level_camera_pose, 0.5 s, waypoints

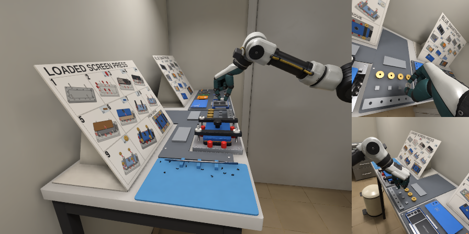R 184 162 732, -1 100 1, -76 -2 65, 3, tips 16 35 124, 15 62 126, 7 45 62, -10 42 56, -22 42 51. Base. Camera 240, -2 31 95, 100 6 0
R546541433499600501424498565003t500500500i500500500m500500500r500500500l500500500 B500500500

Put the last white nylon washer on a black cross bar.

R546541406499600500424499565000t501514496i502486495m500499501r499501499l501499501
